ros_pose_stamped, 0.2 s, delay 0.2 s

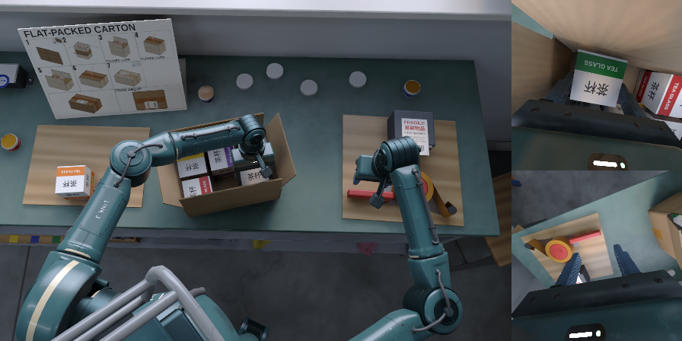R 544 -274 258, 1 1 -100, -24 97 1, 60. L 502 15 88, -26 -15 -95, -54 84 2, 79. Base. Camera 171 -113 1265, 28 11 -95, 35 -94 0
right_pose: {position: {x: 0.5440, y: -0.2739, z: 0.2583}, orientation: {x: -0.119, y: 0.993, z: 0.006, w: 0.007}}
right_gripper: {position: 0.0604}
left_pose: {position: {x: 0.5022, y: 0.0150, z: 0.0882}, orientation: {x: 0.279, y: -0.948, z: 0.033, w: 0.148}}
left_gripper: {position: 0.0786}
base: {forward: 0.0000, left: 0.0000, turn_left: 0.000}

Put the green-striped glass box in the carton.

right_pose: {position: {x: 0.5440, y: -0.2739, z: 0.2585}, orientation: {x: -0.119, y: 0.993, z: 0.006, w: 0.007}}
left_pose: {position: {x: 0.5049, y: 0.0118, z: 0.0846}, orientation: {x: 0.279, y: -0.948, z: 0.034, w: 0.147}}
left_gripper: {position: 0.0761}
